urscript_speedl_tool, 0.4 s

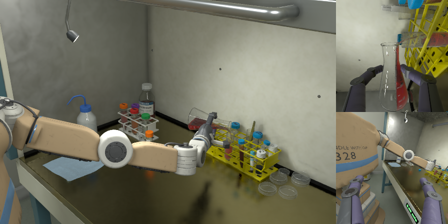R -119 470 411, -36 13 92, 92 -11 38, 126, tips 0 -74 146, 0 74 147. L 170 557 1142, 39 0 92, 0 100 0, 35, tips 0 25 145, 0 -26 145. Camera 697, 0 41 91, 100 -1 0

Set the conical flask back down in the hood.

speedl(in_tool([0.000, 0.000, 0.000, 0.00, 0.00, 0.00]), a=5) # right
rq_move(0) # right
set_thumb([0.000, 0.000, 0.000]) # right
set_index([0.000, 0.000, 0.000]) # right
speedl(in_tool([-0.003, 0.008, 0.000, 0.00, 0.00, -0.17]), a=5) # left
rq_move(213) # left
set_thumb([0.000, 0.000, 0.000]) # left
set_index([0.000, 0.000, 0.000]) # left
